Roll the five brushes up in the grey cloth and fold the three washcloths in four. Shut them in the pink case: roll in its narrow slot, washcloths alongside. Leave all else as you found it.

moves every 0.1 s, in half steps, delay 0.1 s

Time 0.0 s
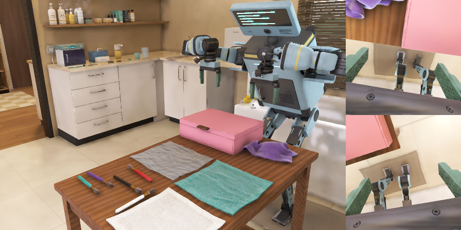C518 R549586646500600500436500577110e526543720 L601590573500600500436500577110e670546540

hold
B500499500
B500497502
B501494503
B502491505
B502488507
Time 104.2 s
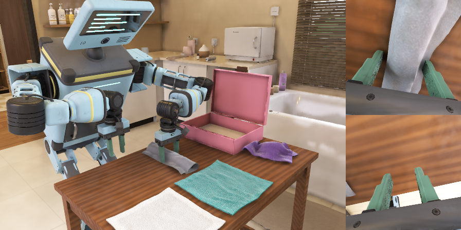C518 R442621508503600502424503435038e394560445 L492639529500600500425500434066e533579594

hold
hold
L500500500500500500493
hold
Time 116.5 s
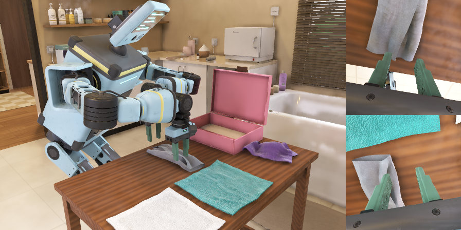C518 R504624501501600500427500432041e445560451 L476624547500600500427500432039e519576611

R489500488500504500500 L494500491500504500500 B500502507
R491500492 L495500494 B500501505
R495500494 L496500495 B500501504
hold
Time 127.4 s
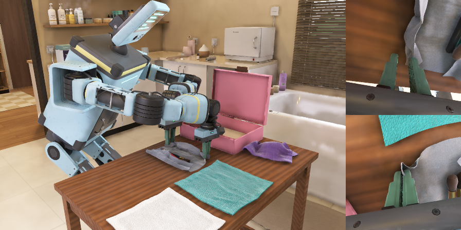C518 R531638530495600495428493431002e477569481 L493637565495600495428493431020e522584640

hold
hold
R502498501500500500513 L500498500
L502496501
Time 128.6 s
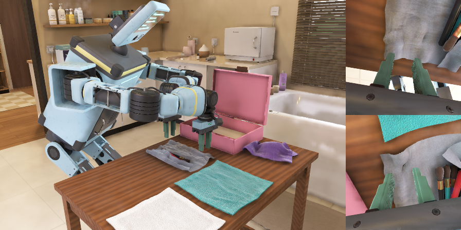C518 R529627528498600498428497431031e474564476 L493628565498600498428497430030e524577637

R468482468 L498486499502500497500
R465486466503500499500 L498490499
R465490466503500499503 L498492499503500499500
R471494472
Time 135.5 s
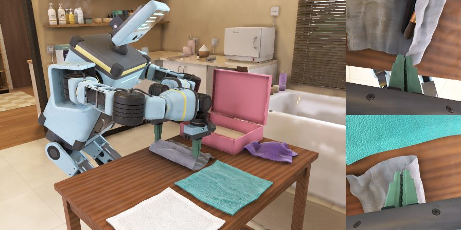C518 R519627510494600494428491431002e463562464 L480627554494600494428491431002e521580624

R500500500
hold
hold
hold
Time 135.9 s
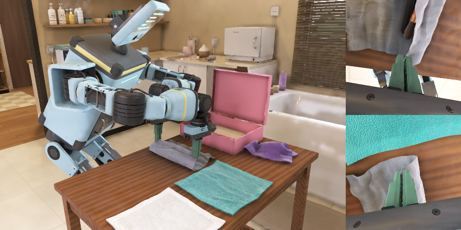C518 R519627510494600494428491431002e464562464 L480627554494600494428491431002e521581624

R503502502499500502500 L503502502499500502500
R505502506 L505502503
R509504508498500503500 L507504507496500502500
R509506508496500502500 L507506507496500502500
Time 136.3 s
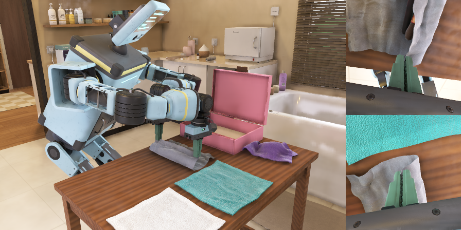C518 R520628511493600493428490431002e465562465 L480627555493600493428490431002e521581626

R510508510496500502500 L509508508497500505500
R510508510498500503500 L507508507
R510508507497500505500 L507508507498500503500e505500518
R510510507 L505508506496500502500
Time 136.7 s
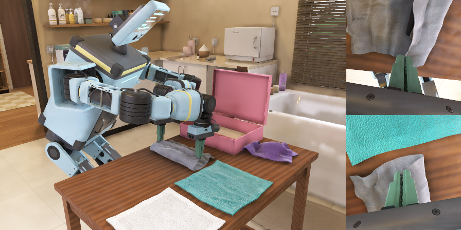C518 R522629513490599491429487431002e468563469 L482629557490599491429487431002e521582630

R510510507496500502500 L507510507496500502500
R509510508 L505512506498500503500
R508510506498500503500 L505512503
R507510505 L505510503499500502500
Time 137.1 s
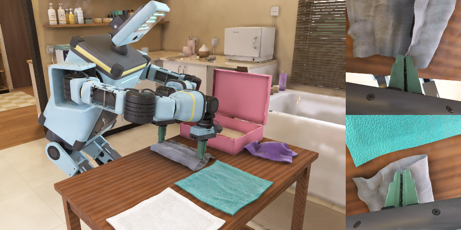C518 R524631515489599489429484432002e471564472 L483631558488599489429484432002e522583633

R505508503 L504508505
R505506503 L502506504499500502500
R503504502497500501500
hold
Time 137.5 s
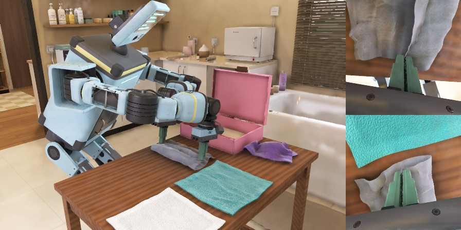C518 R525633516488599488429483432002e472565474 L484633559488599488429483432002e522584635

R500500500500500500500
hold
hold
hold
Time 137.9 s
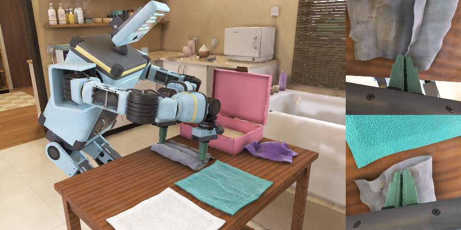C518 R525633516488598488429483432002e473565474 L484633559487599488429483432002e522584635

hold
R502500501 L502502501499500502500
R503502502499500502500 L503504502
R505504506498500503500 L505504506497500501500
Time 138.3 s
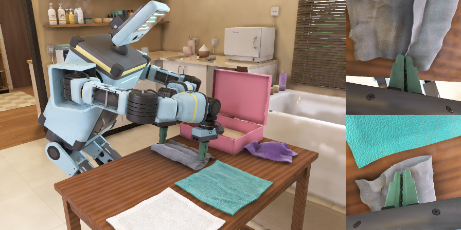C518 R525633516487598488429483432002e473565475 L484633559487598488429482432002e522585636

R507506507 L507506507496500502500
R508508506496500502500 L505508506
R508508506 L505508503498500503500
R507508505498500503500 L507508505498500503500
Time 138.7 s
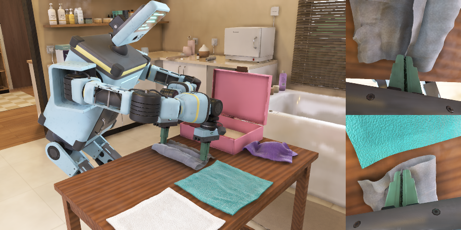C518 R527634517485598486430480432002e475566477 L485635560486598486429480432002e522586639

R507508505498500503500 L505508506498500503500
R507510505496500502500 L504508505498500503500
R507510505496500502500 L505508503496500502500
L503508502
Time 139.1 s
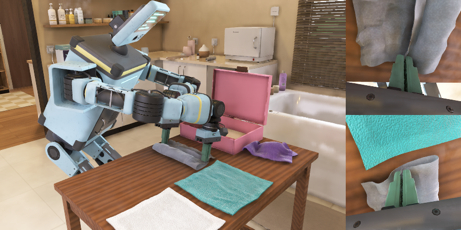C518 R528636518484597484430477433002e477567481 L486636561483597484430477433002e521587642

R503504502499500502500 L502506501499500502500
hold
R500502500 L500500500
hold
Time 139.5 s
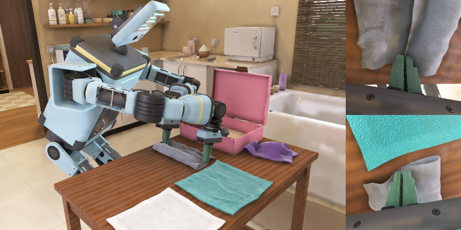C518 R529637519483597483430476433002e478567483 L487637561483597483430476433002e521588643

hold
R500500500501500498511 L500500500501500498511
R500500500502500497516 L500500500502500497516
R500498500504500498500e497492493 L500498500504500498500
R502496501504500498504 L501496503504500498504
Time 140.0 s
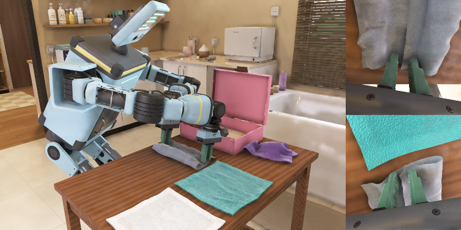C518 R529637519484598485430478432018e477567481 L487637561484598485429478433018e521587642

R504492505503500495500 L504494505503500495500
R504490508506500492504 L508490506506500492504
R506486512508500491500 L510486507508500491500
R509482516510500490506 L512482508508500491506
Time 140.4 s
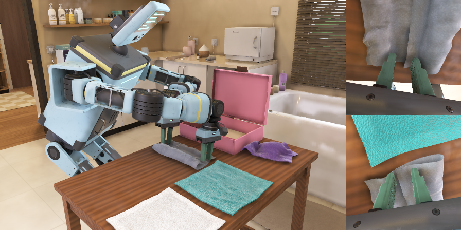C518 R530635520488599488429483432026e476566480 L488635562488599488429483432026e522586641

R508478520510500490500 L516478511510500490500
R510476524510500490506 L520476514510500490506
R509476528510500490500 L523476513510500490500
R508480530508500491500 L523480513508500491500
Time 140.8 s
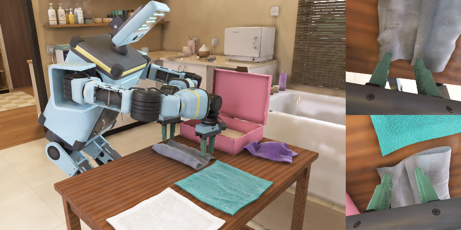C518 R532631524496600495428494431038e475564478 L492631565495600495428493431038e523581639

R507486525507500493500 L519486511507500493500
R505494518505500496500 L513494509505500496500
R503500509 L507498505504500498500
R501500503500500500503 L503500502501500498503
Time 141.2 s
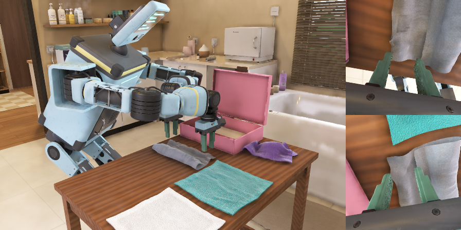C518 R533628529500600500428500431038e475564478 L495628567500600500428499431038e524577639

R500500500 L500500500500500500500
hold
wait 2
R490496498503500502494 L497496491497500498494
R476490493507500505486 L494492481495500494486
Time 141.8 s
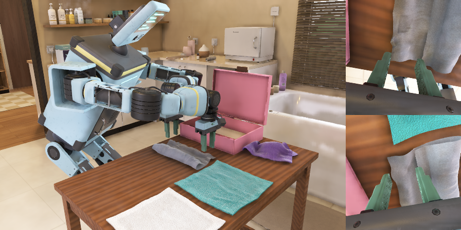C518 R533628529500600500428500431041e475564478 L495628567500600500428500431041e524577638

R465488488509500508500 L489488470491500492500e500488476
R456488489512500511494 L486488461490500490494
R451494490514500512500 L487494455488500489500
R446500490513500514494 L490500452486500488494
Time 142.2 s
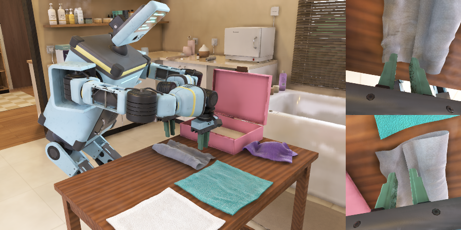C518 R526626527495600506428500431021e471564473 L493626561505600494428500431021e524576634

R447504492513500514500 L491504450486500488500
R450506495512500511497 L490506452486500488497
R461514493510500510500 L490514462490500490500
R474520492507500507500 L491520474493500493500
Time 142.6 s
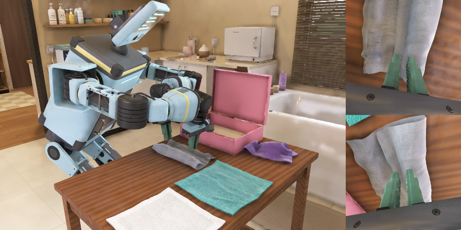C518 R515626526486598515428500431012e465566466 L491627550514598484428500431012e522577625

R486522495504500505500 L493522485496500495500
R492522497 L496520495
R497514498 L498514499
hold
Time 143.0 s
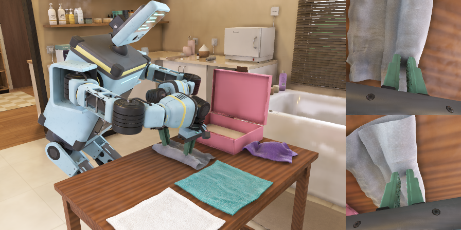C518 R511631524482597519428500431012e462569464 L489631547518597482428500431012e521579622

hold
hold
R503504499
R501506498 L500502500
R498506499 L498502499
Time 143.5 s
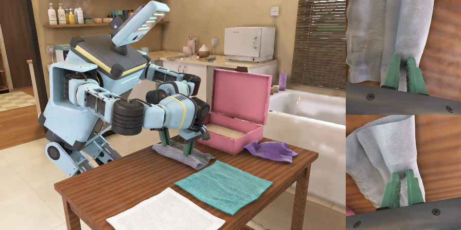C518 R511632524482597518428500431012e462569464 L489632547518597481428500431012e520580622

R497504498 L497502498
R495502497 L493500495
R495500494 L492500494
R493502493 L493500493
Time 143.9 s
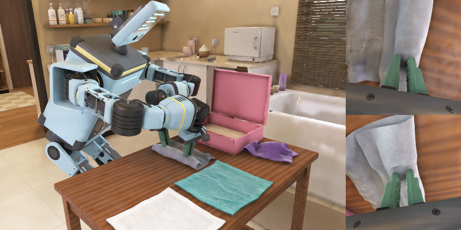C518 R510632524482597518428500431012e462570463 L489632546518597481428500431012e520580622

R491502492 L493500493e500494490
R491502492 L493500493
R491502492e493492493 L491502492
R491502492 L491502492
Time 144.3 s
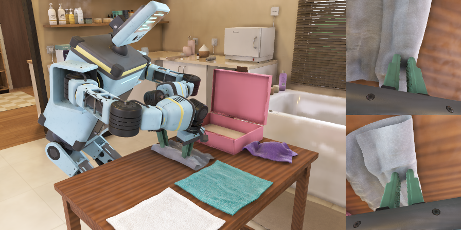C518 R509632522482597519428500431012e460570462 L487632545518597481428500431012e520580619

R492502494 L493502493
R493502495 L496500495
R496502495 L498500496
hold
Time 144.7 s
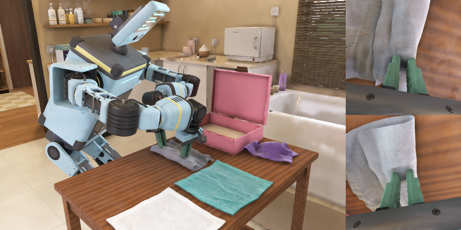C518 R507632521482597519428500431012e459569461 L486632543518597482428500431012e519580617

R498502499 L498500499
hold
hold
R498486499 L500486500
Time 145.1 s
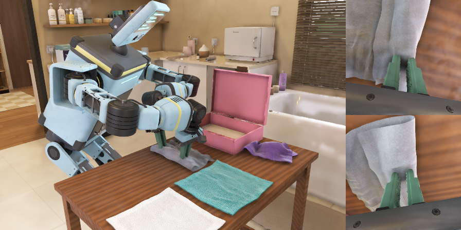C518 R507633521482597519428500431012e458569460 L485632543518597481428500431012e519580617

R500472500500500500505 L501474503500500500505
R510466502498500496500 L503470509502500504500
R520470506495500494508 L508474520505500506507
R541476511491500492500 L515478537509500508500
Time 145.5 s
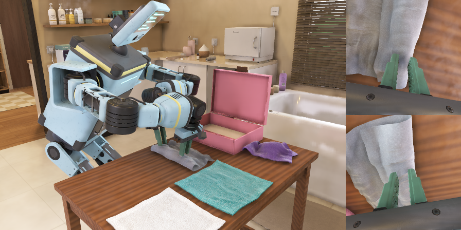C518 R508628520483597518428500431017e459567460 L485628544517597482428500431017e519578617

R557484515488500489505 L521484554512500511504
R564492520488500489500 L523492562514500512500
R563496522488500489500 L524496560512500511500
R556506521488500489500 L524506553510500510500e511496551
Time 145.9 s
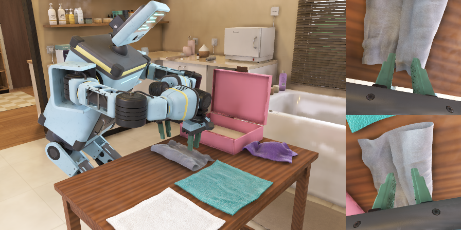C518 R518624524490599511428500431027e466564467 L489624554510599490428500431026e522576626

R548516521490500490504 L523516548510500510505e507500546
R541524521491500492500 L522524539509500508500e504506539
R534526518493500493500 L519528533507500507500
R524526514495500494500 L515524525507500505500
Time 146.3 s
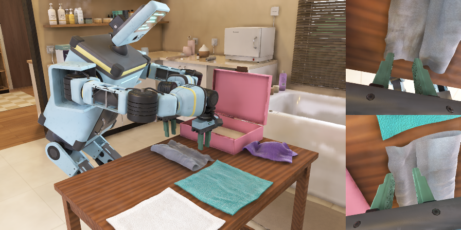C518 R529627528497600503428500431031e473564475 L494627564503600497428500431031e524577637

R519518511 L510518517505500503500
R511510505 L506512509
hold
R500500500498500499500
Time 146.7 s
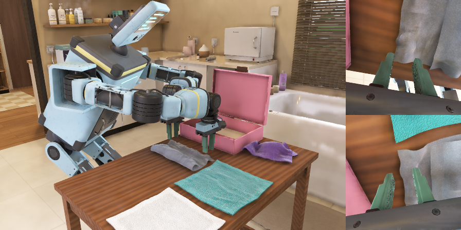C518 R533631531499600500428500431031e476566480 L497631568500600500428500431031e524578641

R498500499
hold
hold
R498506499 L498504499
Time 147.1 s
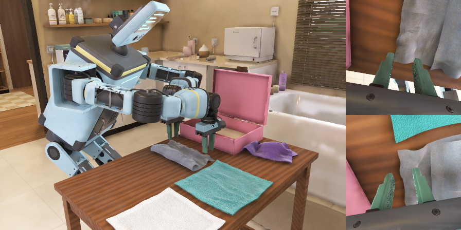C518 R533631531500600500428500431031e476566480 L497631568500600500428500431031e524579641

R498512496 L498512499
R495520494 L497520498
R491524492 L498522496
R490524493 L498524496
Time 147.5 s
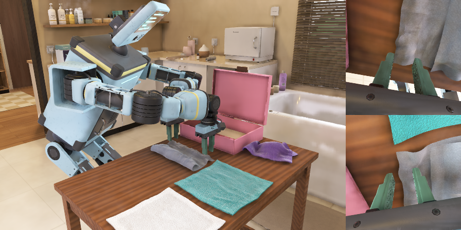C518 R533633530500600500428500431031e476567479 L496634568500600500428500431031e524580640

R492522494 L497522498
R495518494 L497518498
R496512495 L498512499
R498506499
